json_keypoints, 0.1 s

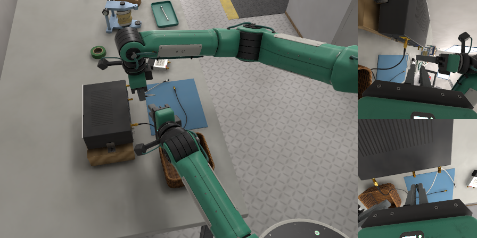R 639 -506 137, -6 0 -100, 7 -100 0, 8. L 608 -420 160, 31 -89 -34, 2 -35 94, 14. Camera 593 180 907, -6 -60 -80, -99 11 0
{"right": {"points": [646.7, -506.3, 257.1, 638.5, -492.4, 137.4, 640.4, -520.6, 137.3]}, "left": {"points": [570.4, -313.2, 200.9, 608.1, -425.8, 176.2, 607.4, -413.8, 144.3]}}

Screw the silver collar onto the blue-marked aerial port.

{"right": {"points": [652.0, -505.0, 257.0, 644.7, -495.2, 137.2, 646.1, -515.2, 137.1]}, "left": {"points": [570.2, -313.4, 201.0, 607.8, -425.9, 176.3, 607.2, -414.0, 144.4]}}
